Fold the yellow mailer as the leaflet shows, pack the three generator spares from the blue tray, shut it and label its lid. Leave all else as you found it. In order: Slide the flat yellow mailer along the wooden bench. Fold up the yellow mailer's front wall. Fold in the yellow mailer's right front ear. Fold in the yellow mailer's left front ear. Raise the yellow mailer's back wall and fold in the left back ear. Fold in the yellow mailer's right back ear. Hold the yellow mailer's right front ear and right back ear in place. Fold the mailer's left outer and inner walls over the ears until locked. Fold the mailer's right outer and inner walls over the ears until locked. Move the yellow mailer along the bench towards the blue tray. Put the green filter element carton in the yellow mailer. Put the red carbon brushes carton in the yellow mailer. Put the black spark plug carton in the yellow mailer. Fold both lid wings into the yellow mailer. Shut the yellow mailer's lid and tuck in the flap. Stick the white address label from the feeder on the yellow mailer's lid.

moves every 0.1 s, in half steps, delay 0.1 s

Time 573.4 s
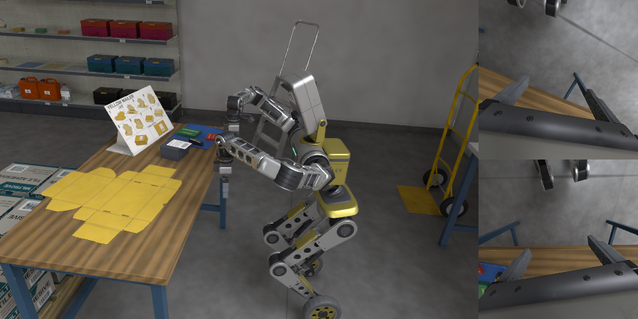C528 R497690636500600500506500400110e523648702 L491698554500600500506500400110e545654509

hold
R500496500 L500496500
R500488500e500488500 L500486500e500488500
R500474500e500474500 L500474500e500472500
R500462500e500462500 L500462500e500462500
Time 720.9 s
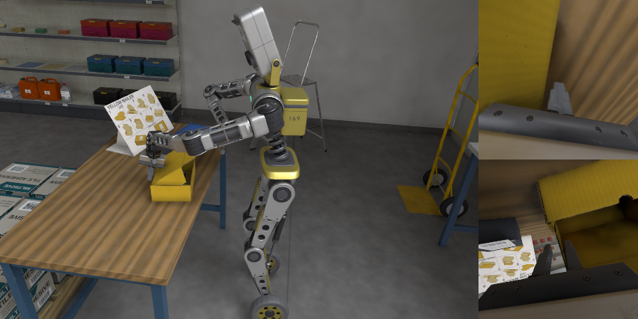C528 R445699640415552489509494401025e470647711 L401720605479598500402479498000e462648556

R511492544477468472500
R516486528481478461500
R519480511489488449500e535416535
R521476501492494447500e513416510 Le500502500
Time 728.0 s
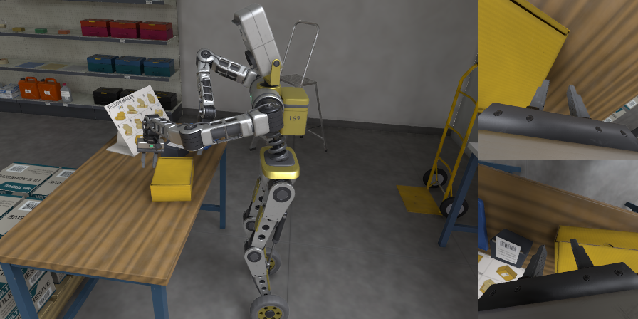C528 R454699640471595513533523409047e461600687 L404699597484599498409485463036e461638547

R483514564539460533500e489564519 L527476451510434492500
R483512564537460532500e494566526 L530478450508436491500
R483512564537460532500e497564528 L527478455508440491500
R484512562539460533500e501570529 L516488473506462494500
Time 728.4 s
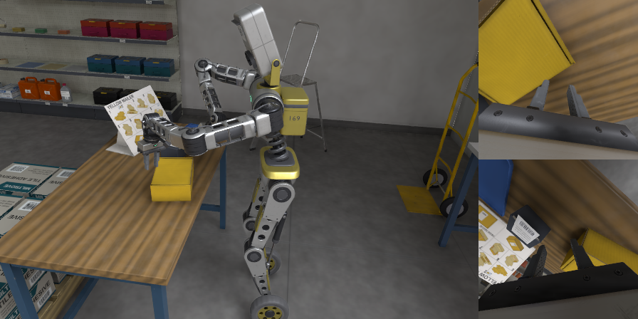C528 R450702653447581524547552429047e459612692 L409695588490600499431492428036e464637536

R485512561538460534500e504566535 L506496490
R483512560536460533500e514564543 Le500502500
R485510556535462530500e535576574
R489506545528468526500e547572584
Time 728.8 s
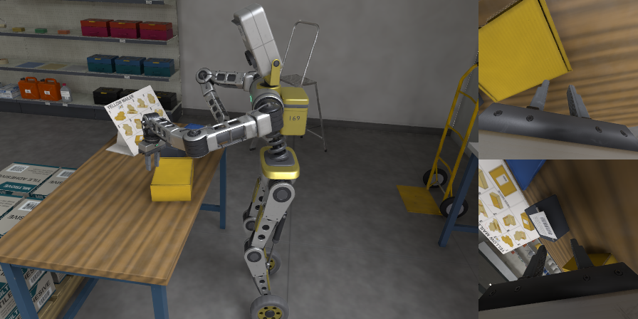C528 R447705666423559524548579461047e460626700 L412693584493600500444496417036e466637532

R494504534521476520500e547552573
R495502516512486512500e527524540
Re511510513
hold
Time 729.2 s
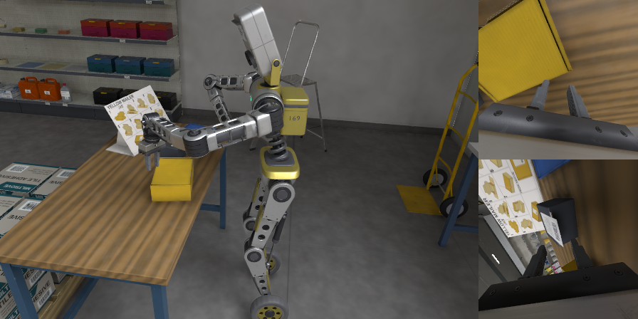C528 R445706673411543518540590483047e469637714 L412693584493600500444496417036e466637532

hold
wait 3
R501498498
hold
R500500500
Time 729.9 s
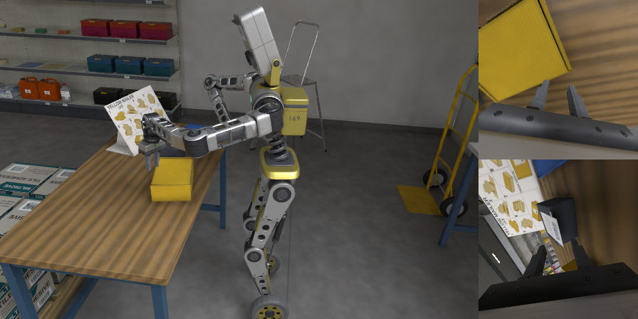C528 R445706673411543517540590483047e469637714 L412693584493600500444496417036e466637532

hold
hold
R487504506e511502513
R471508513e520502528
R466512517e524504531
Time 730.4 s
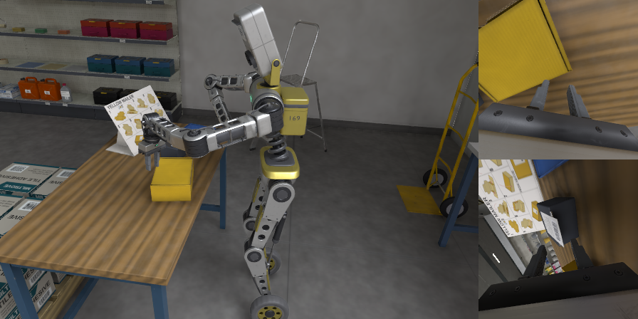C528 R444706673411543517540590483047e470637715 L412693584493600500444496417036e466637532

R466512517e525506529
R465510516e526508527 L500500500500498500500
R467510515e524508526
R482506510e515506514
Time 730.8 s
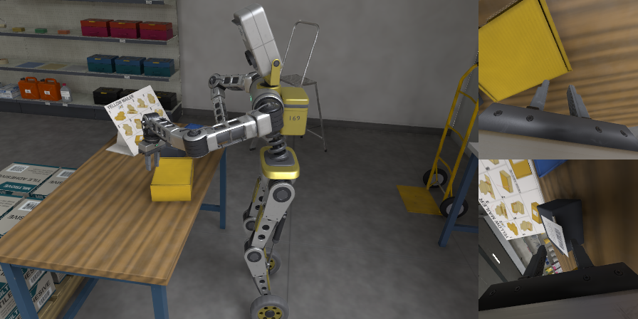C528 R437708677411543518540590483047e475638722 L412693584493600500445496417036e466637532

R493502503500500500460
R498500499500500500460
R500500500500500500460
R500500500500500500486
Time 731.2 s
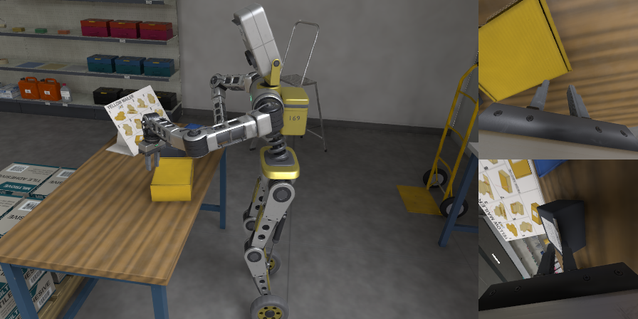C528 R434709678412543518540590483001e476639723 L412693584493600500445496417036e466637532

hold
hold
hold
hold
R503498499
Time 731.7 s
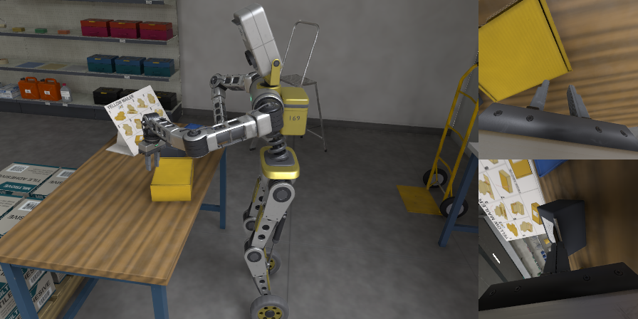C528 R434709678411543518540590483000e476639723 L412693584493600500445496417036e466637532

R504476498e516496519
R505452499e534494537
R508440498e541496541
R507440497e538496537
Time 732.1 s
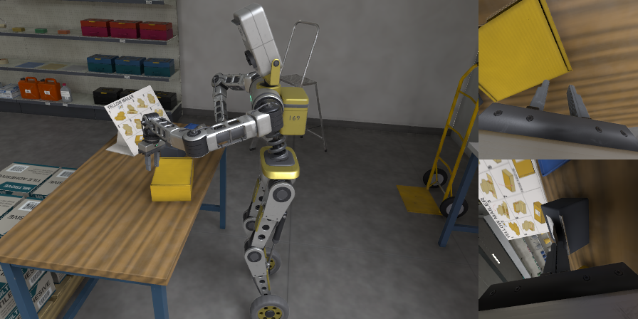C528 R435704678412543518541590483000e480638727 L412693584493600500445496417036e466637532

R507440497e536500529
R508444498e529496522
R505466499e515496514
hold
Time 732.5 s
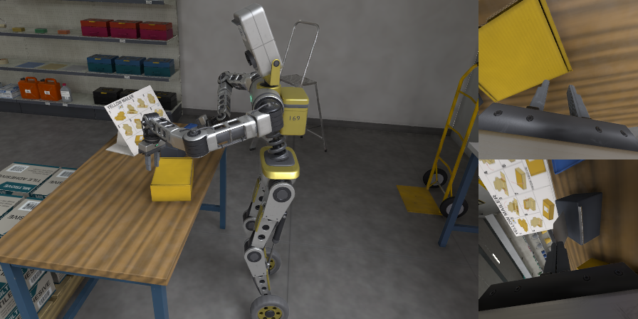C528 R437692677412543518541590483000e487638733 L412693584493600500445496417036e466637532

hold
R500500500
R500500496500498500500
R501502475501494503500
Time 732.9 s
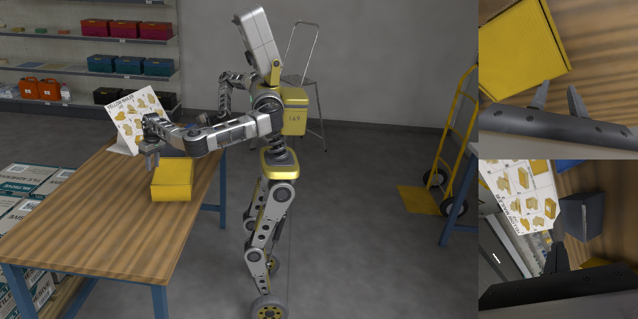C528 R437690677412543518540590483000e488638734 L412693584493600500445496417036e466637532

R499504448501490505500
R498506417502484508500
R499508392501478510500e437534430
R501508382501476510500e437536418
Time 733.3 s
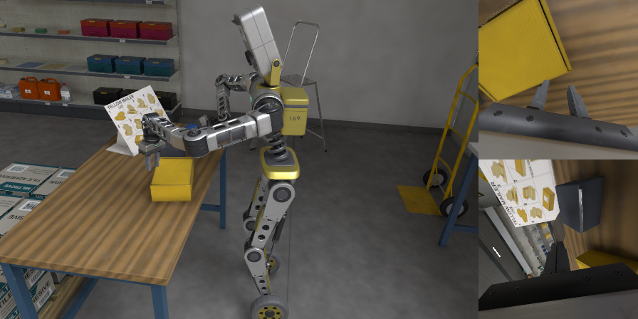C528 R437691667409540511538591487000e482642728 L412693584493600500445496417036e466637532

R499508381503476511500e446536414
R499508381503474511500e456534413
R500508379502474513500e463530415
R502510380500474512500e470528414
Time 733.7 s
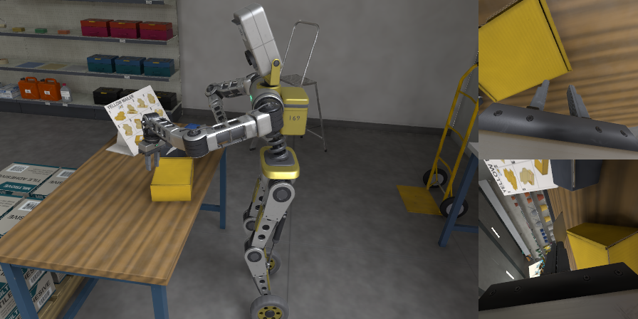C528 R437692645406533498533594494000e470649709 L412693584493600500445496417036e466637532

R503508385501476510500e477522418
R503506406502480508500e484514432
R502504431501486505500
R500502465501492503500
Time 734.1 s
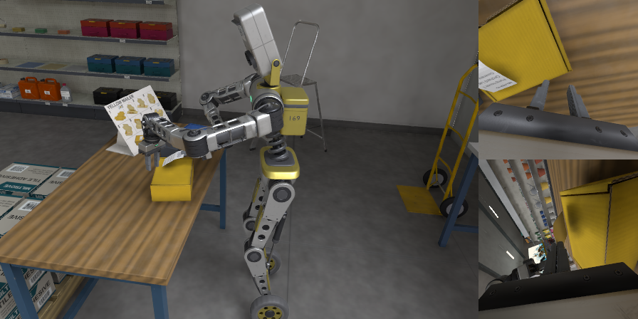C528 R437694618405525480525597500000e465654692 L412693584493600500445496417036e466637532

hold
R500500500
hold
hold
hold
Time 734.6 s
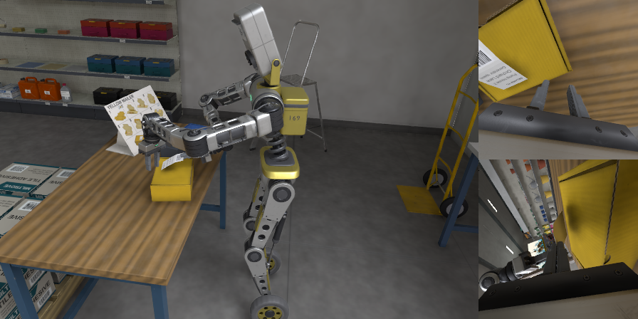C528 R438694614406524476524597502000e464655689 L412693584493600500445496417036e466637532

R499500502
hold
R499500502
hold
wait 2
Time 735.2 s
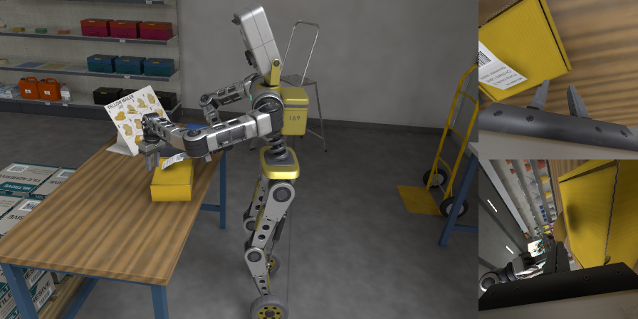C528 R437694614406524476524597502000e465655689 L412693584493600500445496417036e466637532

R503516499 L506508536501486498500
R505530499500502500500 L512516573502472497500
R506538501 L516522591500464496500
R506536501500502500500 L516522586500464496500
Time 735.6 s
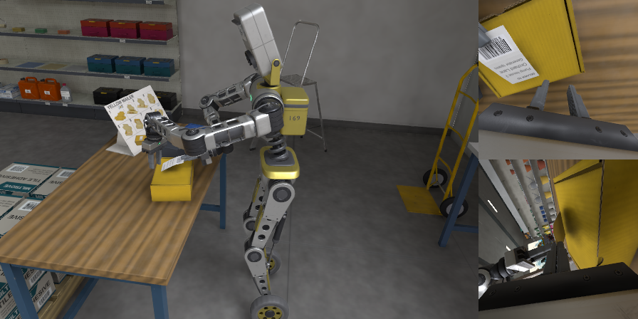C528 R438698614406524477524597501000e465657689 L413695594494600500456498410036e464638538

R504536500e506516490 L518522587502464497500
R504534500 L516522582502466497500
R503522499 L510528553501480498500
L505534519e500508516
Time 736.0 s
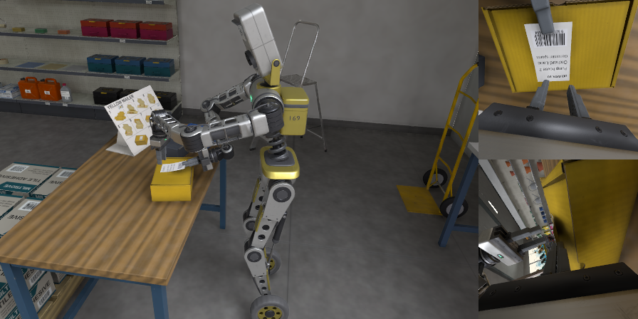C528 R439706614405524478524597501000e467661687 L416700611498600500480499402036e461642552

L503540499e503514502
L501538498e506518501
L502536501e505516503
L500530500500500500500
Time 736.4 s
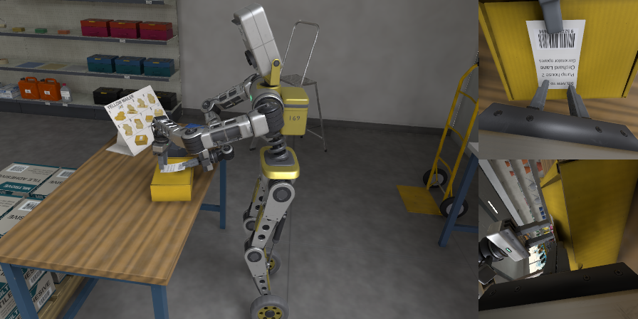C528 R439706614405524478524597501000e467662686 L417708612497600500481499402036e462645555

L500518500
hold
hold
R500500500500500500513
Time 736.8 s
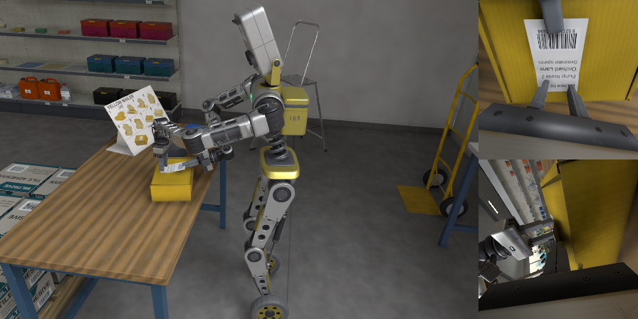C528 R439706614405523478524597501000e467661687 L417709612497600500481499402036e462646556

R500496500
R500492500
hold
R506496501
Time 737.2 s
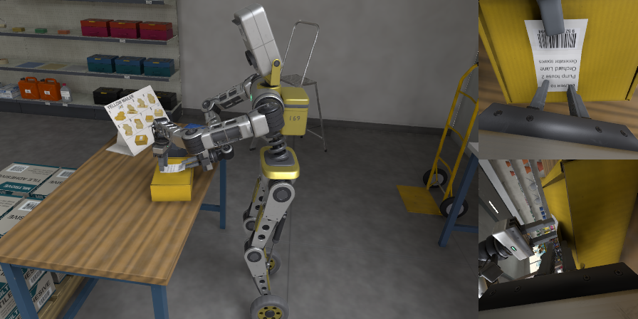C528 R439705614405523478524597501013e467661687 L417709612497600500481499402036e462646556

R522494502e509512505
R537494504e519528511
R546494504e527536514
R545494503e528534512
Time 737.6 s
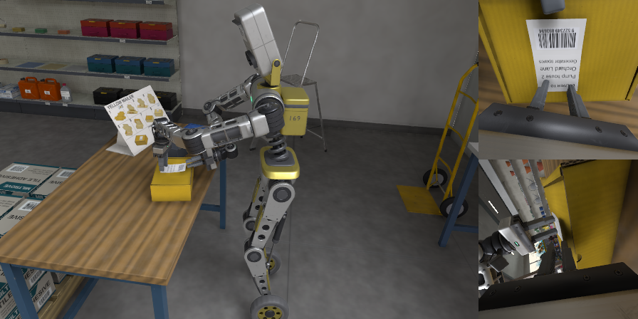C528 R445704614405524478524597501013e469664688 L417709612497600500481499402036e462646556

R527496502e519522507
hold
hold
hold
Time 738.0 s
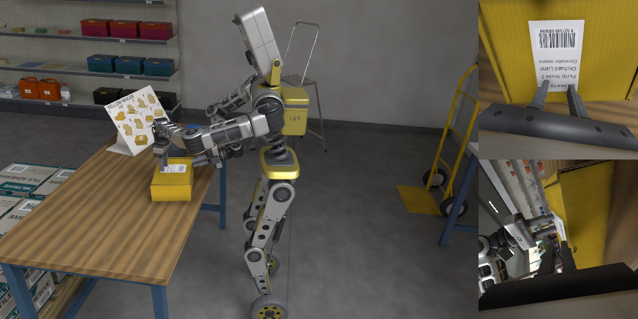C528 R450703615405523478524597501013e473669690 L417709612497600500481499402036e462646556

hold
hold
R497500498
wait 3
R497494524e508500530 L501500498
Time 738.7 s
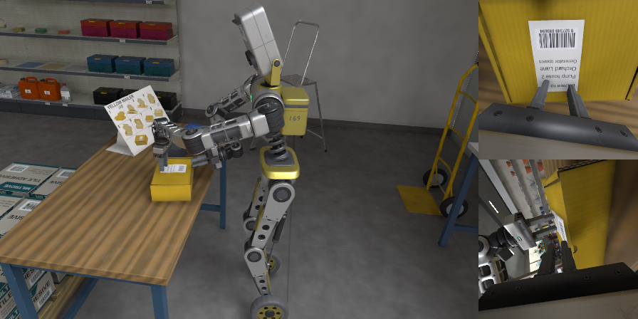C528 R450703614405523478524597501013e473669689 L417709612497600500481499402036e462646556

R496488546e516496559 L504488500
R496486558e517486566 L518486501
R497482556 L529494501
R498482555 L523516500
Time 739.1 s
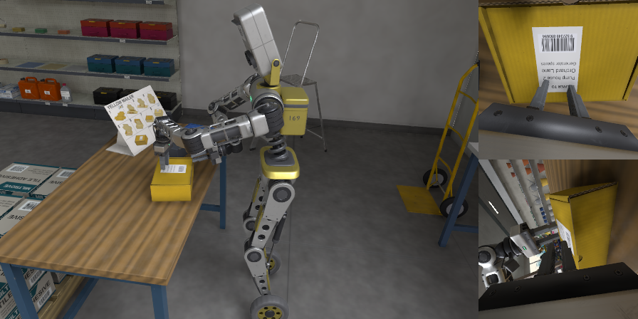C528 R449700624405524478524597501013e475667699 L419708613497600500481499402036e462645554

R497484556 L510528499
R497484556 L502522501
R495482555e510464553 L502514501
R493484554 L502502501
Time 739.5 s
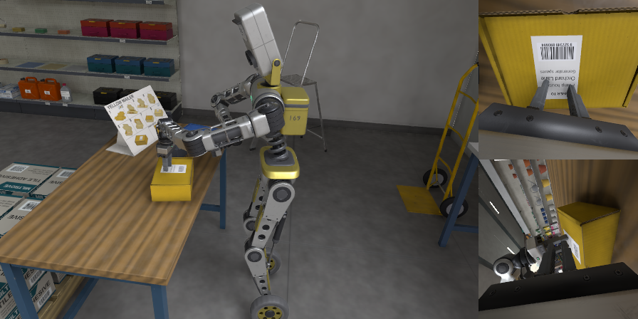C528 R448697634405523477524597501013e478661711 L421710612497600500481499402036e462647553

R493480554 L506488501
R496478554 L520486502
R499478548 L529494501
R499488529 L523516500
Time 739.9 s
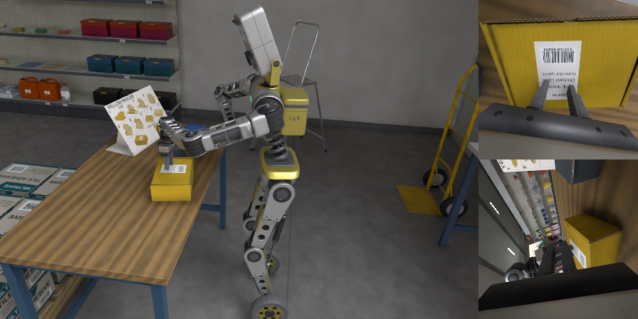C528 R447692647405523478524597501013e482653723 L424708613497600500481499402036e462647552

R498496511 L510528499
L502522501
R500502500500500500540 L500514500
R497502501501500498540 L503502499
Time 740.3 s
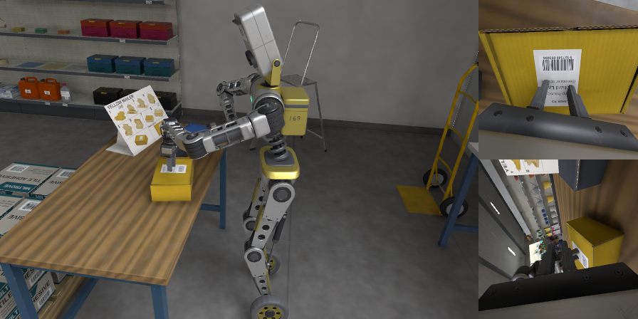C528 R447691649405523478524597501013e485650727 L426710613497600500481499402036e463648551

R497502501501500498538 L504488500
L518486501
L529496501
L525516501e503504490
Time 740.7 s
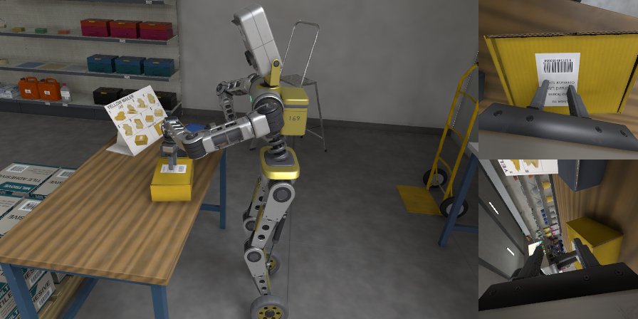C528 R447691649406524478524597501060e484650727 L428708613497600500481499402036e463648550

L510528499
L502520501
L500514500
L502502501
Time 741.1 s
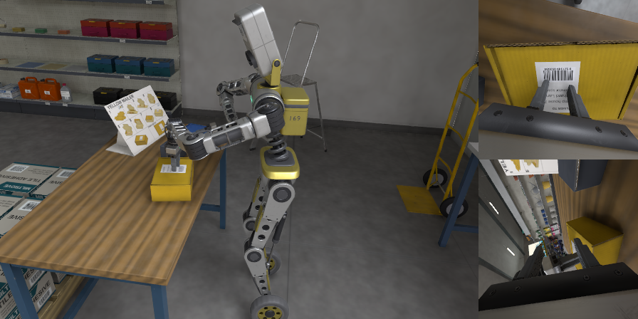C528 R447691649406524478524597501060e485650727 L431710613497600500481499402036e463648549

L507488500
L529488501
L546496502
L536518503
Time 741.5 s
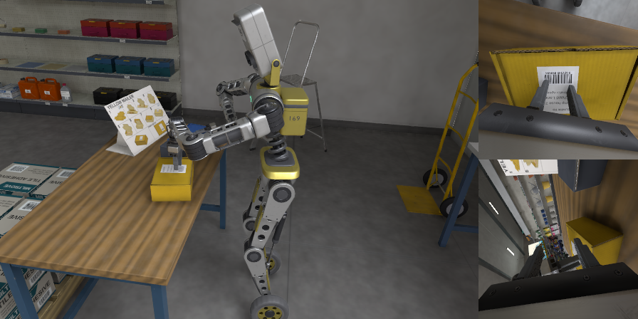C528 R447691649406524478524597501060e484650727 L433708613497600500481499402036e464648547

L513528501
L502520501
L502514501
L502488501
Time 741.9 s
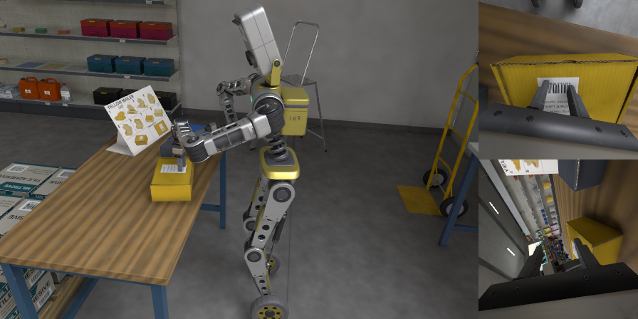C528 R447691649406524478524597501060e485650727 L438710614497600500481499402036e465650546

L501458498
L490426489e490458485
L482416475500500500534
L481432458
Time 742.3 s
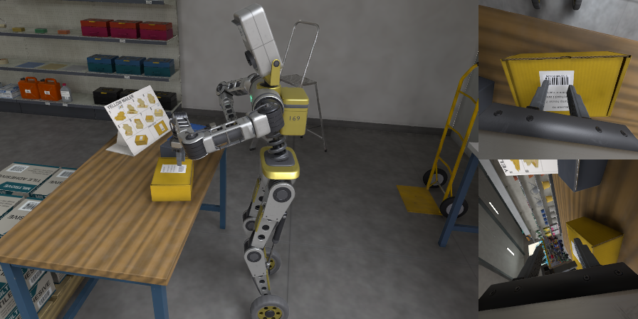C528 R447691649406524478524597501060e484650727 L437700612497600500481499402036e463646545

L486454445
L489462437
L489464437
L488464439
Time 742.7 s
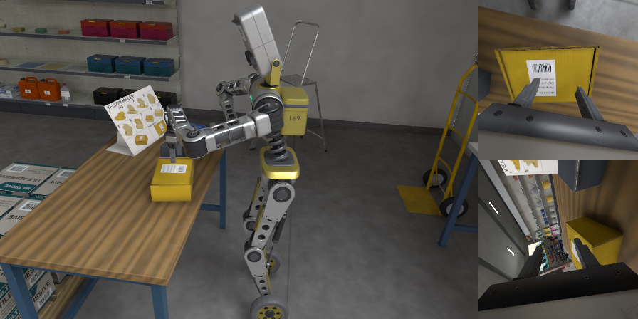C528 R447691649406524478524597501060e485650727 L434689600497600500481499402070e465639536

L488468442500500500500
L492480463
hold
hold
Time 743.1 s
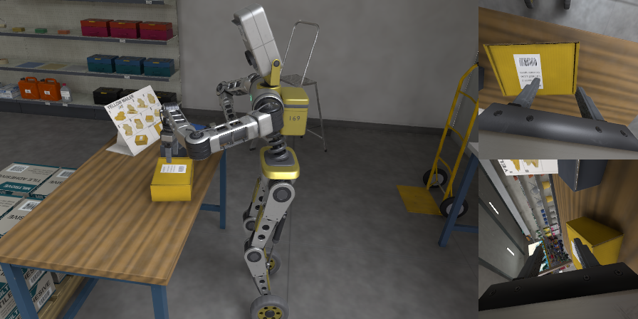C528 R447691649406524478524597501060e485650727 L432684591497600500481500402070e468636528

hold
hold
hold
hold
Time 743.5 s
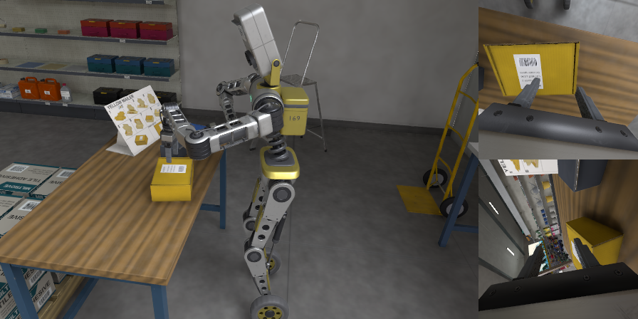C528 R447691649406524478524597501060e485650727 L432684591497600500481499402070e468636528

hold
hold
hold
hold
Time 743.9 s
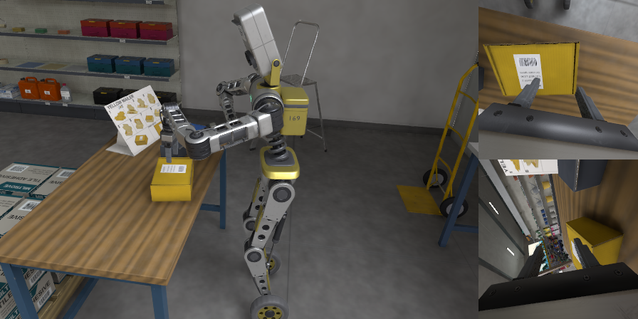C528 R447691649406524478524597501060e485650727 L432684591497600500481499402070e468636528

done
